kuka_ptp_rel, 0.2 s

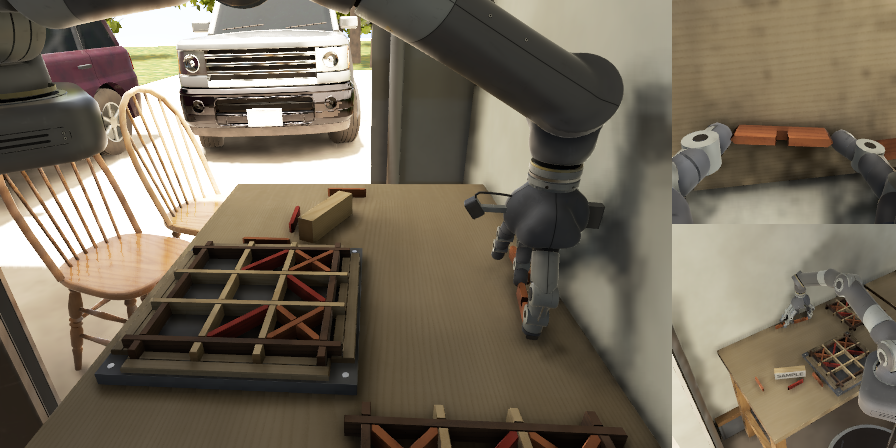R joints 53 76 23 47 -44 70 -94, 598 -506 28, 1 1 -100, 76 65 2, 91, tips 0 -60 176, 30 112 167, 0 54 178, -30 113 167. Torso joints 879. Base. Camera 92 -755 396, 51 74 -44, 82 -58 -3

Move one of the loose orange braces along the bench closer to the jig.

PTP_REL {A1 0.28, A2 -1.84, A3 0.02, A4 1.60, A5 0.18, A6 0.34, A7 0.07}
GRIP(76.6)
SET_index({index_x 0.0, index_y -2.0, index_z 1.4})
SET_ring({ring_x 0.0, ring_y 1.6, ring_z -1.1})
